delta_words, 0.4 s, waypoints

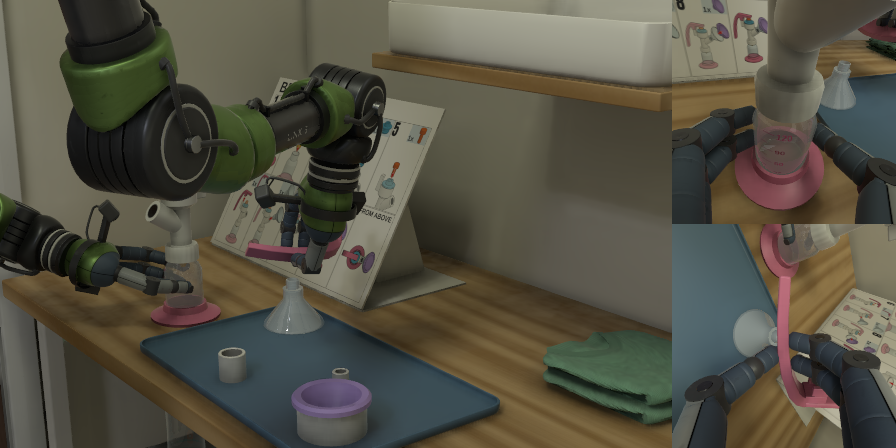R -57 412 1352, -32 69 65, -13 -71 70, 6, tips 0 -12 144, 12 11 146, -12 12 146. L -225 481 1452, 92 31 24, 25 1 -97, 44, tips 0 30 144, 12 -31 146, -12 -30 146. Base. Camera 1334, -1 27 96, 100 2 0

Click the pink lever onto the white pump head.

R left 15 up 8 away 10 tipnear 6 cw 26 tipleft 19 close 6t500512495i500489495m500489495 L left 1 down 3 near 1 tipaway 0 close 15t500466488i500530489m500531488 B500500500
